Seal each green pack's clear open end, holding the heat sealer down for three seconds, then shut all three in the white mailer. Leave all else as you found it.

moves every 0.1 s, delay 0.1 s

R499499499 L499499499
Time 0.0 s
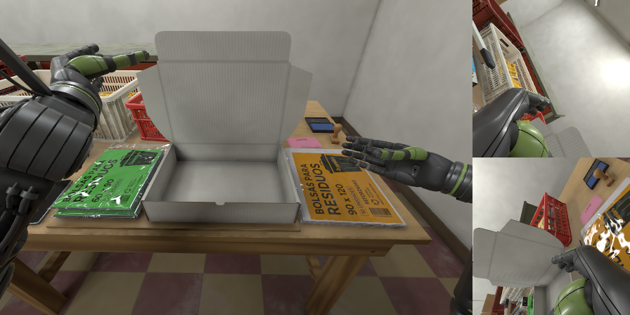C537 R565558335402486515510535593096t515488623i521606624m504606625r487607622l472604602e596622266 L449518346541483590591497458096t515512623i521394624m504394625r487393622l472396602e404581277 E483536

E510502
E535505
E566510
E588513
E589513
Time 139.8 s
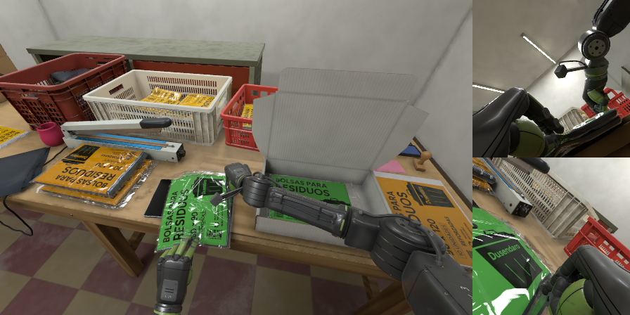C540 R495634369486593535466463586000t521544580i517546624m506543574r490540566l478539560e576590292 L473633315512528595497596473000t512461625i524451625m506450627r490457556l478458551e451620194 E510540

hold
hold
Ri500498499
hold
Ri500497499
Ri501497499
Ri501496498
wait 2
Ri500498499
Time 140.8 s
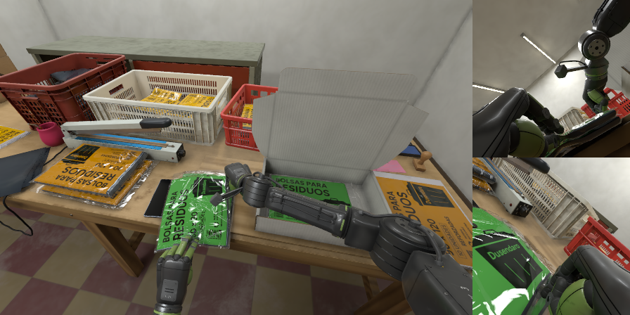C540 R495634369486593535466463586000t521544580i519541621m506543574r490540566l478539560e576590292 L473633315512528595497596473000t511461625i524452625m506449627r490457556l478458551e451620194 E510540

Ri500497499
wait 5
R501500499i500499499
R503500499
R505501498
R506502498
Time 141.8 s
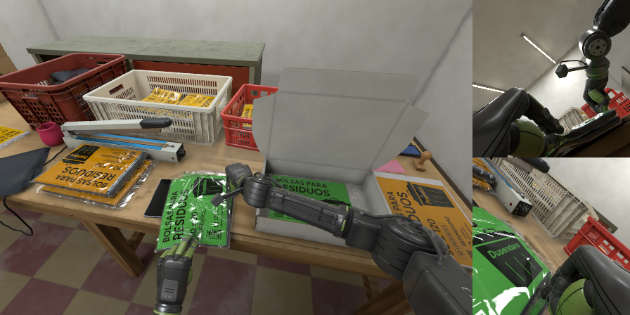C540 R496634368486593535466463586000t521544580i519540621m506543574r490540566l478539560e577590291 L473633315512528595497596473000t511461625i524452625m506449627r490457556l478458551e451620194 E510540

R505503499
R504503500
R503503500i500499500
R502502500
hold
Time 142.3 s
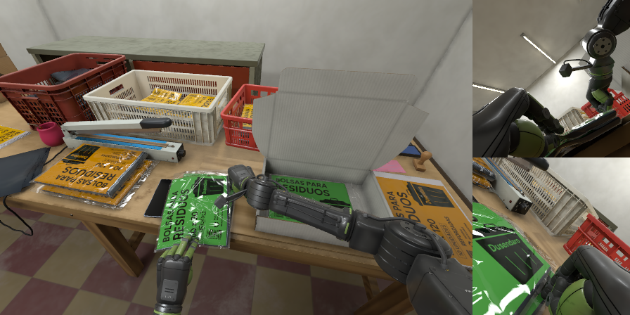C540 R498636368486593535466462586000t521544580i519540621m506543574r490540566l478539560e578591291 L473633315512528595497596473000t511461625i524452625m506449627r490457556l478458551e451620194 E510540

R501501500
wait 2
Ri500500499
R500501500i500501500
R500503500
R501503500
R501503500
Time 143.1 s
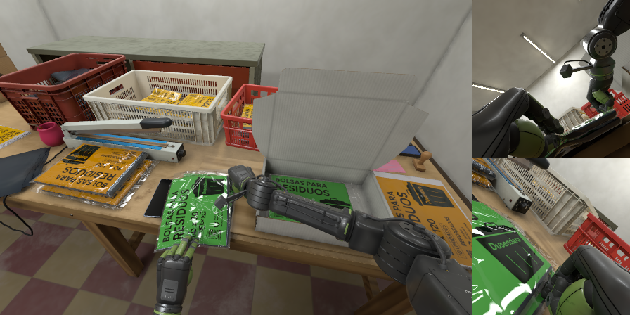C540 R498637368486593535466462586000t521544580i519540621m506543574r490540566l478539560e578592290 L473633315512528595497596473000t511461625i524452625m506449627r490457556l478458551e451620194 E510540

R501503500i500499500
R500503500
R501504500
hold
R501505500
hold
hold
hold
Ri500501500
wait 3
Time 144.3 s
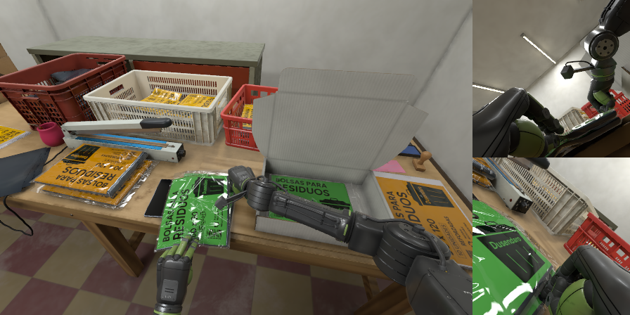C540 R498637368486593535466462586000t521544580i519540621m506543574r490540566l478539560e578592290 L473633315512527595497596473000t511461625i524452625m506449627r490457556l478458551e451620194 E510540

R501505500 L500499500
L500499499e495500499
Ri499500500 L499500498e492499499
L498500497e492498498
L498499496e493498497
L498498496e493498497
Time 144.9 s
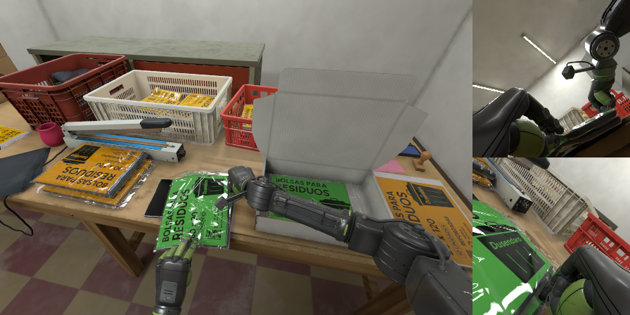C540 R498637368486593535466462586000t521544580i519539620m506543574r490540566l478539560e578592290 L472633314512528595497596473000t511461625i524452625m506449627r490457556l478458551e448620193 E510540

R501506500i500500501 L498498495e492497497
L498499495e492497497
R501505500 L498499496e492497497
Ri500498499 L498499496e492497497
Ri500498499 L498499496e492497497
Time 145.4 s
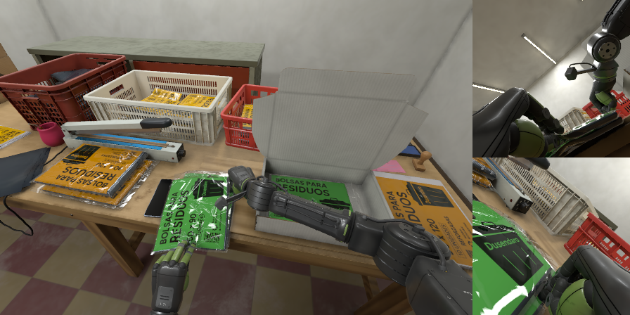C540 R498637368486593535466462586000t521543580i519539621m506543574r490540566l478539560e578592291 L471632311512528595497596473000t511461625i524452625m506449627r490457556l478458551e444619192 E510540

Ri500499499 L498499495e492497497
Ri500501500 L498499495e492497497
Ri499502500 L498499495e492497497
Ri499505502 L498498495e492496498
L498498495e491496498
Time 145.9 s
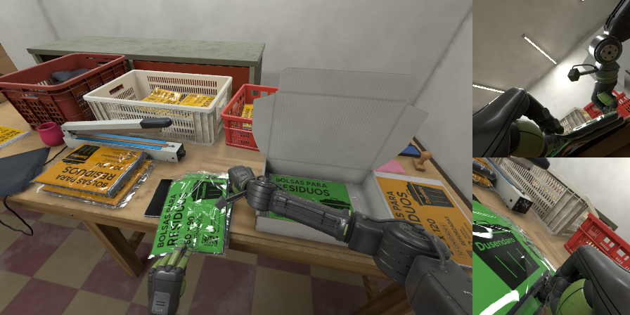C540 R498637368486593535466462586000t521544580i519539620m506543574r490540566l478539560e578592290 L470632309512528595497596473000t511461625i524452625m506449627r490457556l478458551e440617190 E510540

L498499495e491496498
L498499495e492497498
L498499495e492496498
L498498496e492497498
Ri499503501 L499498497e492497499
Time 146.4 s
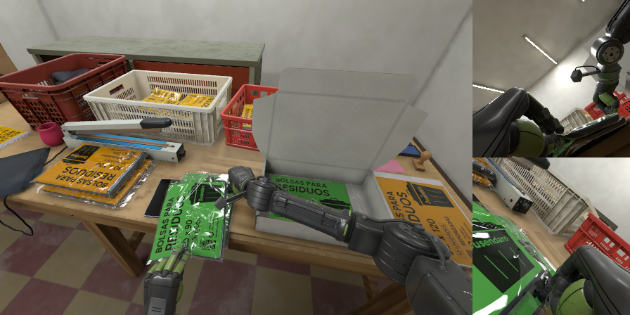C540 R498637368486593535466462586000t521544580i519540621m506543574r490540566l478539560e578592290 L469631306512528595497596473000t512461625i524452625m506449627r490457556l478458551e435615190 E510540

L499499498
L500500499
hold
Ri499502501
Ri499501501
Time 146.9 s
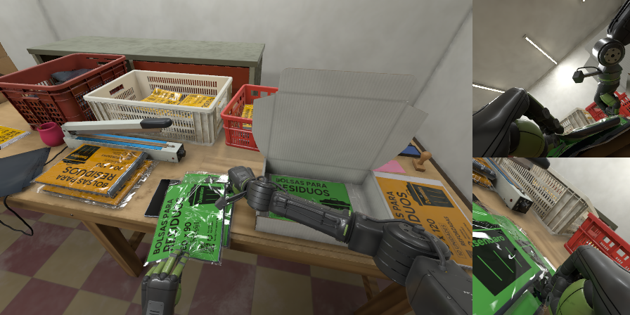C540 R498637368486593535466462586000t521544580i519540620m506543574r490540566l478539560e578592291 L468631305512528595497596473000t511461625i524452625m506448628r490457556l478458551e433615189 E510540

hold
R501506500i500500501
hold
hold
R502506501
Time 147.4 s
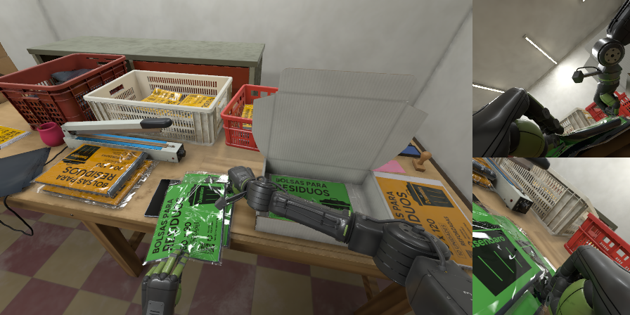C540 R498637368486592535466462586000t521544580i519539621m506543574r490540566l478539560e578592291 L468631305512528595497596473000t511461625i524452625m506448628r490457556l478458551e433615189 E510540

hold
hold
Ri499502500
hold
Ri499504501
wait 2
Ri499502501
Ri499501501
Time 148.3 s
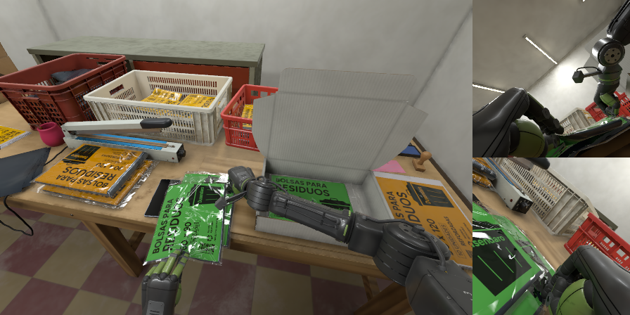C540 R498637368486593535466462586000t521544580i519540620m506543574r490540566l478539560e578592291 L468631305512528595497596473000t511461625i524452625m506448628r490457556l478458551e433615189 E510540

hold
Ri500500501
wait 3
Ri499501500
hold
Ri499502501
Ri499503501
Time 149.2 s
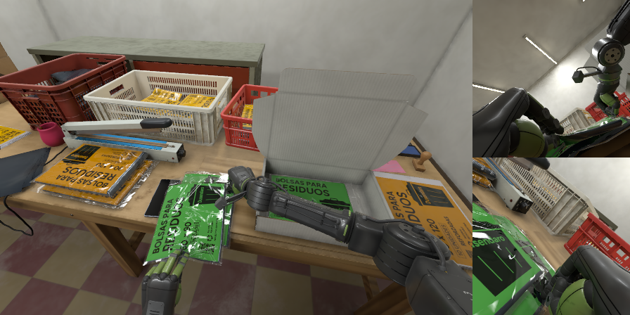C540 R498637368486593535466462586000t521544580i519539620m506543574r490540566l478539560e578592290 L468631305512528595497596473000t511461625i524452625m506448628r490457556l478458551e433615189 E510540

hold
L501498501
L501496502e493500502
L501492503500501500500e489500503
L501487504e489500503
Ri499502501 L501484504e490499503
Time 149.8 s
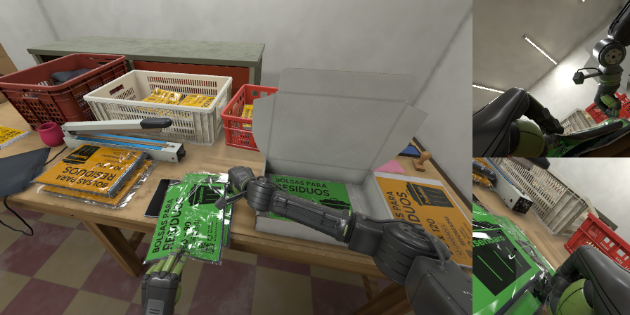C540 R498637368486593535466462586000t521544580i519540620m506543574r490540566l478539560e578592291 L468630305513528595497596473000t511461625i524452625m506448628r490457556l478458551e431615190 E510540

Ri499501501 L501482505500500501500e489499503
L501482505e490499504
L501484505e491500505
L501487504e492500504
L501490503e494500503
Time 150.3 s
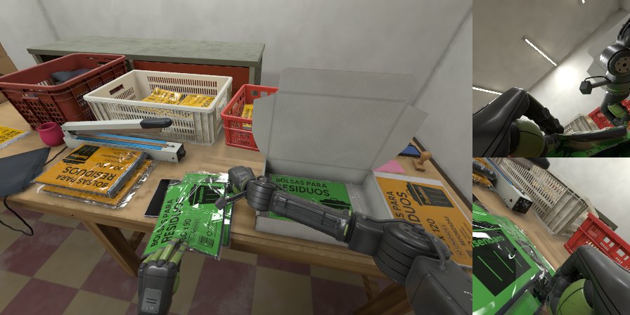C540 R498637368486593535466462586000t521544580i519539621m506543574r490540566l478539560e578592291 L469621307513528595496596472000t511462625i524452625m506449627r490457556l478458551e425614192 E510540

L501494502
Ri499502501
hold
Ri499503501
hold
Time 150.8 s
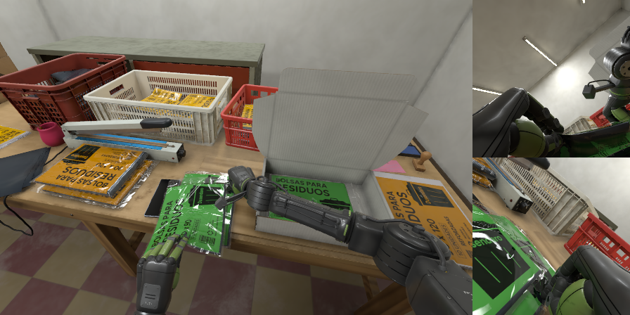C540 R498637368486593535466462586000t521544580i519539621m506543574r490540566l478539560e578592291 L469618308513528595496596473000t515462625i524451625m506452626r490457556l478458551e424614193 E510540

Ri499504501
hold
Ri499503502
Ri499502502
Ri499501501
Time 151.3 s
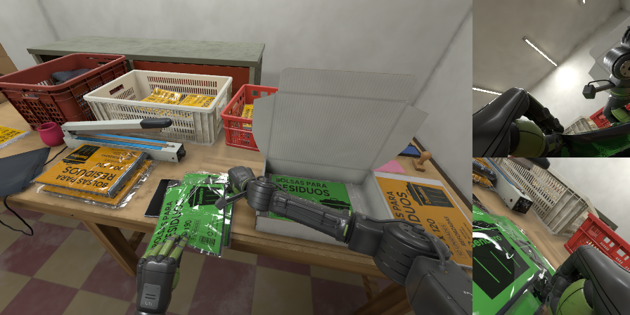C540 R498637368486593535466462586000t521544580i519540620m506543574r490540566l478539560e578592290 L469618308513528595496596473000t515462625i524451625m506452626r490457556l478458551e424614193 E510540

hold
Ri499502501
hold
hold
Ri499503501
Ri499504501
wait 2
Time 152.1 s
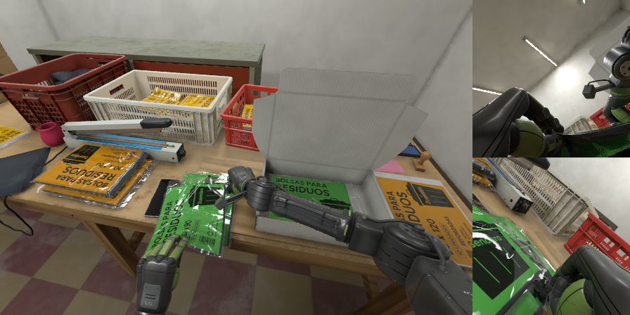C540 R498637368486593535466462586000t521544580i519539620m506543574r490540566l478539560e578592291 L469618308513528595496596473000t515462625i524451625m506452626r490457556l478458551e424614193 E510540

hold
Ri499502502
Ri499501501
hold
hold
hold
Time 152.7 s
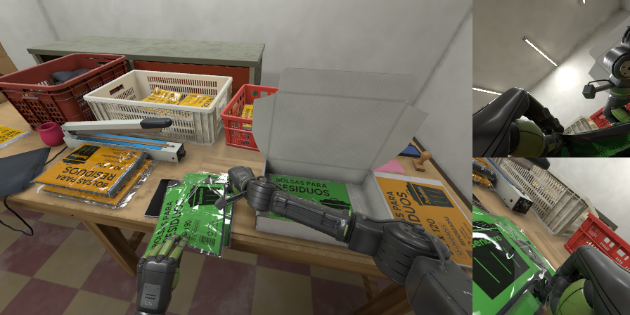C540 R498637368486593535466462586000t521544580i519539620m506543574r490540566l478539560e578592290 L469618308513528595496596473000t515462625i524451625m506452626r490457556l478458551e424614193 E510540

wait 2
R502505500
R502501500
R504494501
R507483500500501500500 L501499501
R511472498501501501500i499501501 L501498501
R519465494503501501500i499505503 L502494506502501500500
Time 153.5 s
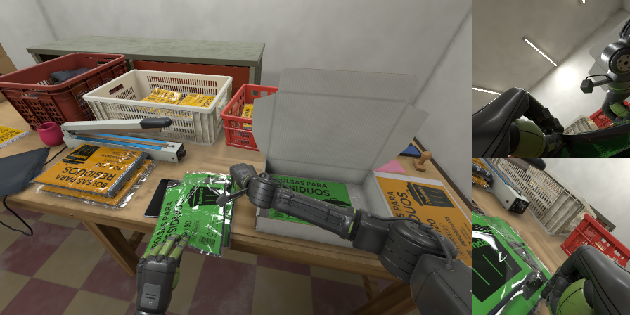C540 R500633368486593535467462586000t521544580i518541621m506543574r490540566l478539560e580591290 L469618308513528595496596472000t515462625i524451625m506452626r490457556l478458551e424614192 E510540

R527463491505501502500i499506503e532486493 L503488512503501499500
R533462488506501502500e538486488 L504481521504501499500
R536463487507501502500e537488484 L505474528504502500500
R538463487507501503500e537489480 L506468533503503501500
R538464487507501503500e537489477 L505465535501504502500
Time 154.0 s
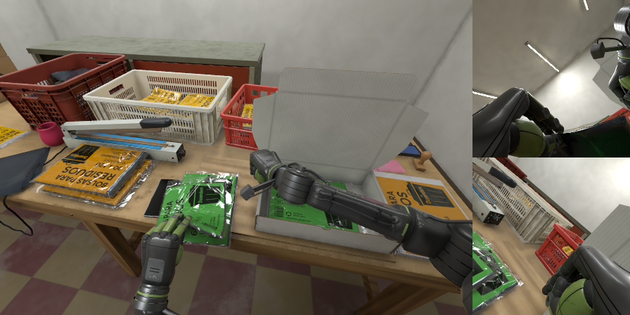C540 R516613363484588545470452583000t521544580i517547624m506543574r490540566l478539560e597584285 L471609319516522596496598478000t514462625i524451625m506451626r490457556l478458551e427621199 E510540

R539468485507502502500e536489474 L504463536499505502500
R542471483507502502500e536489470 L504462538498506502500
R543474483507502503500e534490466 L504463538497507501500
R544475483507502503500 L503462538496507500500
R541476483506502502500 L502461538494507500500e533510569
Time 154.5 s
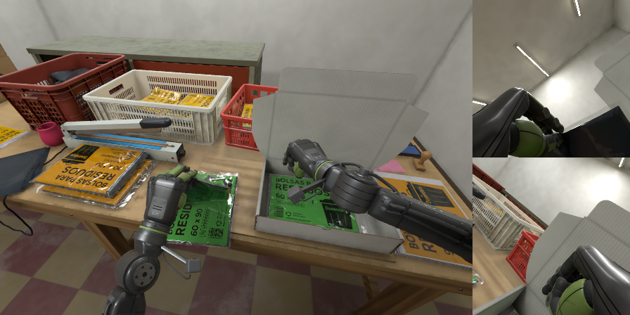C540 R538596355482580557476440576000t521544580i517547624m506543574r490540566l478539560e617578270 L473589340526526593490597476000t515462625i525450626m506452625r490457556l478458551e443633221 E510540

R537479484505502501500 L502461538493506501500e517503577
R527484488504502501500 L502460538490504501500e507494583
R516490493503501501500 L502459537487501501500e498484585
R507495497 L501457536486499502500e489473586
R501497499 L500455534486497502500e481462583
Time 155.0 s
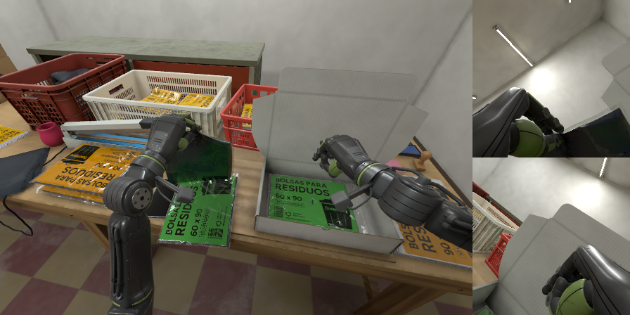C540 R554588349481575564480433572000t521544580i517547624m506543574r490540566l478539560e628573254 L475569360532542585486591460000t515462625i525451625m506452626r490457556l478458551e451633263 E510540

L499453530489495502500e476454574
L498452526493492502500e478450561
R499499498 L498453522495491503500e492451550
L498455519497491503500e504455539
L498466514499493502500e502466526
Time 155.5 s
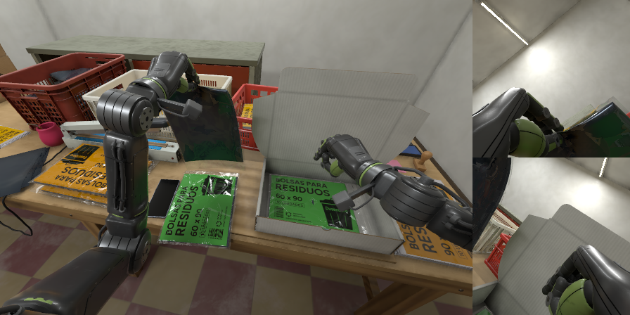C541 R554587349481575564479434572000t521544580i517547624m506543574r490540566l478539560e628573253 L474545376519558579488582443000t516462625i524451625m506453625r490457556l478458551e442609300 E510540

L499477508499495501500e500477516
L498488503
L499495500
hold
hold
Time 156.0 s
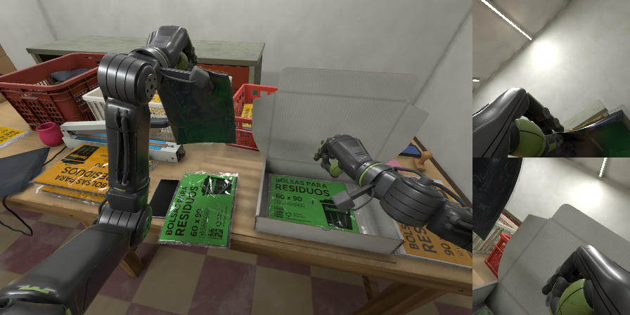C541 R554587349481575564480434572000t521544580i517547624m506543574r490540566l478539560e628573252 L474537380513559579490580441000t516462625i524451625m506453625r490457556l478458551e443597308 E510540

hold
hold
L499498498
R499499498 L498498497
L498498497
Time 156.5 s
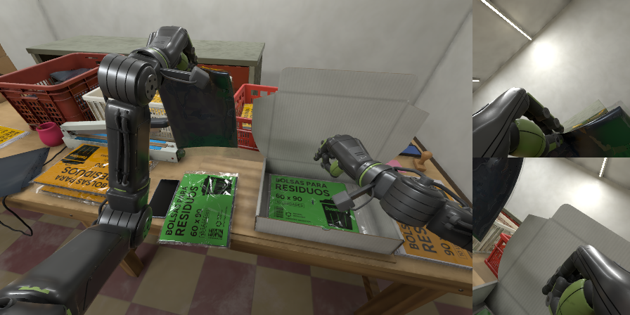C541 R554587349481575564480434572000t521544580i517547624m506543574r490540566l478539560e628573252 L474537379513559579490581442000t516462625i524451625m506452626r490457556l478458551e443598308 E510540

hold
hold
hold
Rt503503502i499508502m500500502
Rt516516507i498532504m499501517r500499508l500500502
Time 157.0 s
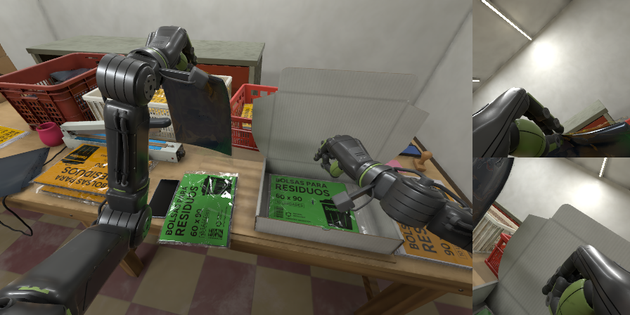C541 R554587349481575564480434572000t521544580i517548624m506543574r490540566l478539560e628573252 L473537379513559579490581442000t516463626i524451625m506451626r490457556l478458551e442598308 E510540

Rt528530508i501564496m498533547r498511536l499500515
Rt531541501i504582475m498586541r495555553l491525541
Rt522543489i506563471m499605509r493597528l483568534
Rt509533483i509535475m500579481r494594495l482581509
Rt499519487i507509491m501527485r498548484l490553492
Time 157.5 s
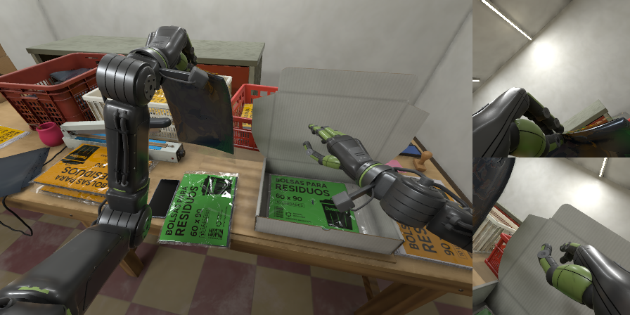C541 R554588349481575564480434572029t559591584i520636605m504634617r484610619l466580605e628573252 L473537379513559579490581442000t517463626i524451625m506452626r490457556l478458551e442598308 E510540

Rt499508492i504497502m500504497r500514489l498520489
R499499499t500501500i500479513m500488509r501497502
Rt504496503i498458512m500466513r502480510l501492505
Rt502496504i498450502m501446507r503457510l505472508
Rt509492505i498461493m501452498r503452502l507460502
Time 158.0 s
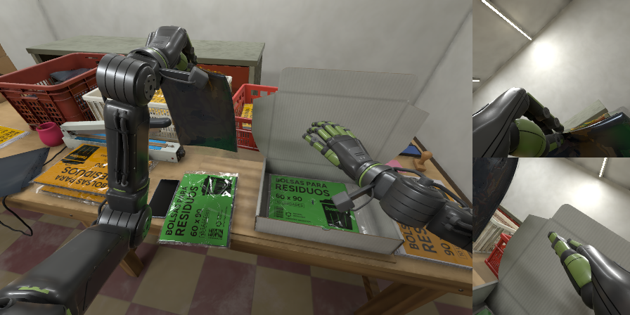C541 R554588349481575564480434572001t560601576i524609614m504625619r484626610l461611595e628573252 L473537379513559579490581442000t517462625i525450626m506452626r490457556l478458551e442598308 E510540

Rt503496503m500470491r502463494l506465496
Rt503498501
Rt502498501r500492496
Rt500499500r500496498l501496497
B500502500
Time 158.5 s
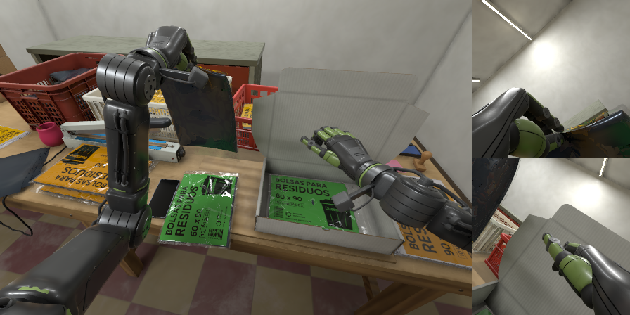C541 R554588349481575564480434572000t565596579i523580605m505584611r487580607l468571593e628573253 L473537379513559579490581442000t518463626i525450626m506453625r490457556l478458551e442598308 E510540

Rt499500500 B499507500
B498516500
B497526499
B497535499
B496543499
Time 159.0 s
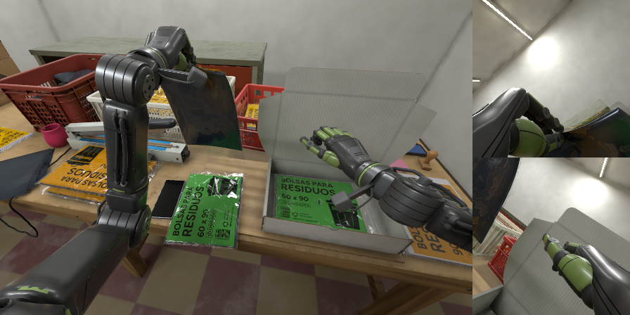C541 R553588349481575564480433572000t564596580i523580605m505584611r487578606l469568591e628573253 L473537379513559579490581442000t518462625i525450626m506452626r490457556l478458551e442598308 E510540

B495551499
B494556499
B493560499
B493563499
B493566499
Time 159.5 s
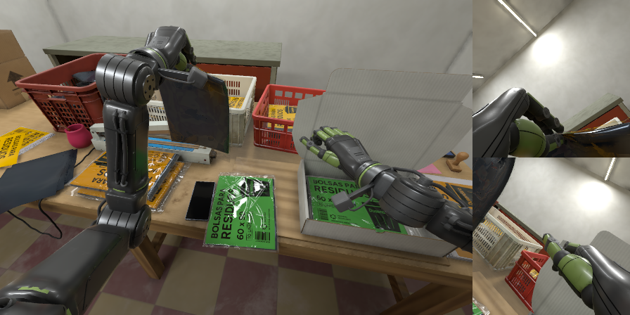C541 R553588349481575564479434572000t564596580i523580605m505584611r487578606l469568591e631573253 L473537379513559579490581442000t517463626i525450626m506452626r490457556l478458551e445598307 E510540

B493566499
B493565498
B494563498
B494559499
B494555499
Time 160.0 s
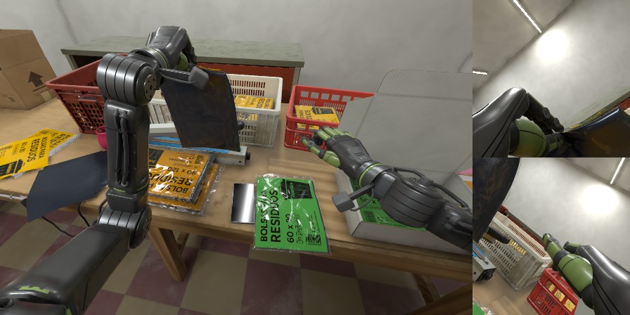C541 R554587349482575564479434572000t564596580i523580605m505584611r487578606l469568591e632573252 L473537379513559579490581442000t517462625i525450626m506452626r490457556l478458551e446598308 E510540

B495549499
B496542499
B496534500
R502499499 B497524500
B498515500
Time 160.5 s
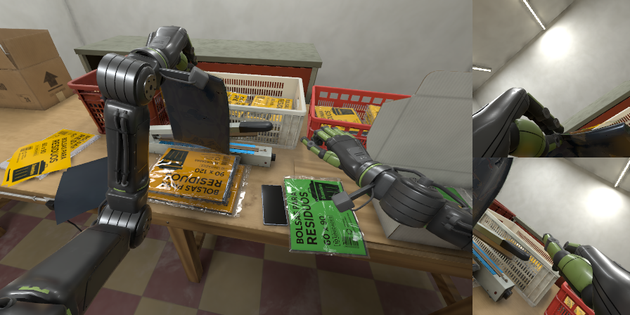C541 R554587349482575564479434572000t564596580i523580605m505584611r487578606l469568591e631573252 L474537379514559579490581442000t515463625i524451625m506450627r490457556l478458551e445598307 E510540

hold
hold
hold
hold
hold
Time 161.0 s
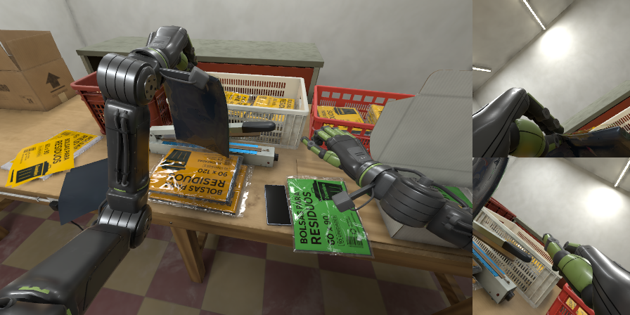C541 R554588349481575564480434572000t564596580i523580605m505584611r487578606l469568591e627573253 L473537379513559579490581442000t514462625i524452625m506449627r490457556l478458551e442598308 E510540

hold
hold
R500499499
hold
hold
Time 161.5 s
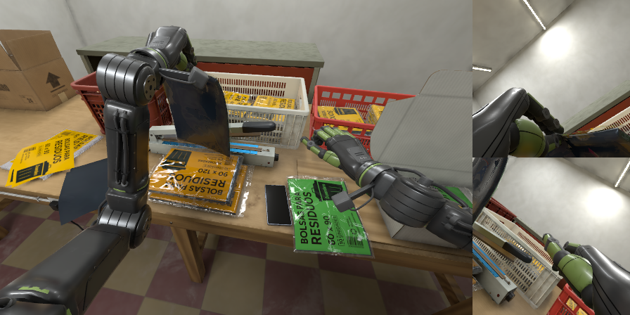C541 R554587349481575564479434572000t564596580i523580605m505584611r487578606l469568591e628573253 L473537379513559579490581442000t514462625i524452625m506449627r490457556l478458551e443598308 E510540

hold
hold
L501501505
L504504514
L507509527
